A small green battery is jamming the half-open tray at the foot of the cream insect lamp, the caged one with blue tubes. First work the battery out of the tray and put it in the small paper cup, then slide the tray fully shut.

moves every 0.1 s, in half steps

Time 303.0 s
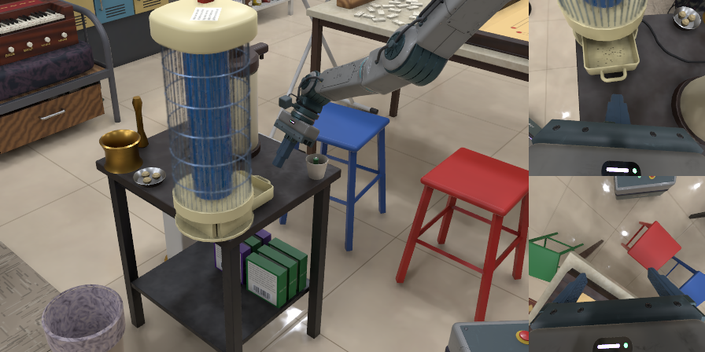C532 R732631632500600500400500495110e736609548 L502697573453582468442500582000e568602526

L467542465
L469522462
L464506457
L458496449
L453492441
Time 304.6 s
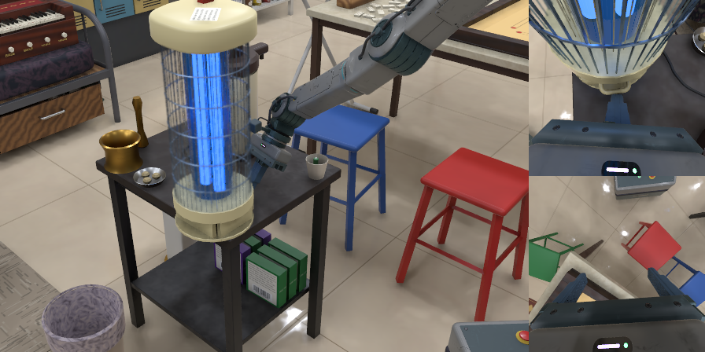C532 R732631632500600500400500495110e737609548 L486701556454582467442500581000e561598525

L544436524
L559416526500500500540
L568398522500500500540
L572392520500500500540
L565404516500500500534
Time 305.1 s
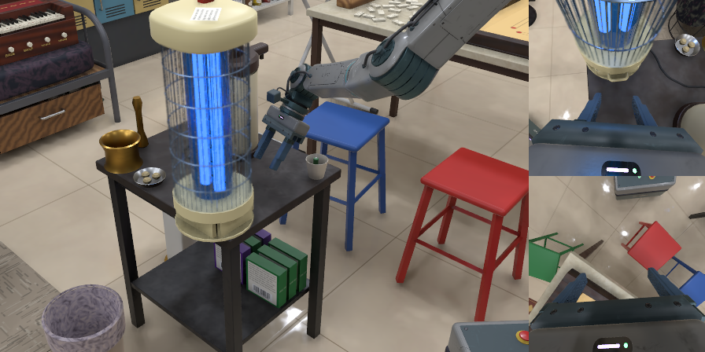C532 R732630632500600500400500495110e737609548 L497683561453582467442499581065e558601505

L551422510
L534450505
hold
L507488499
hold
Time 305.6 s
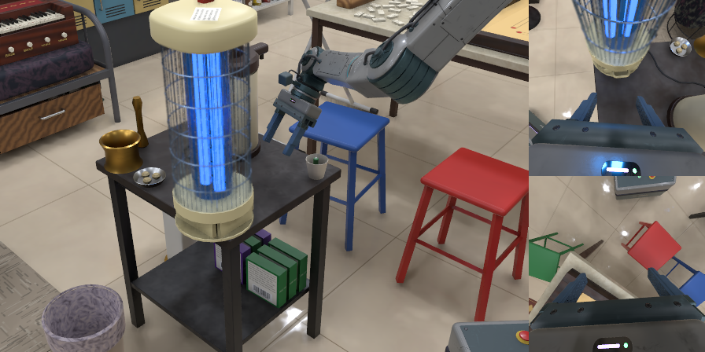C532 R732630632500600500400500495110e737609548 L502676562453582467442499581070e556600500

hold
L503496499
hold
hold
hold
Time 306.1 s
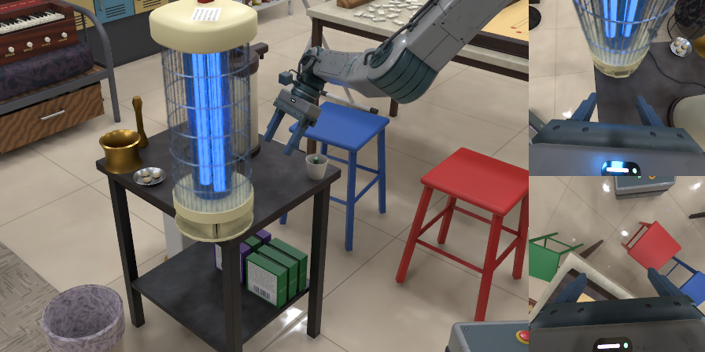C532 R732630632500600500400500495110e737609548 L502676563453582467442499581070e556600500

hold
hold
hold
hold
hold
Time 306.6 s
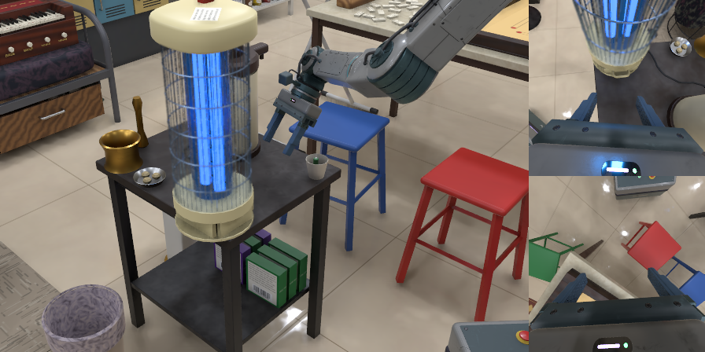C532 R732630632500600500400500495110e737609548 L502676563453582467442499581070e556600500

done
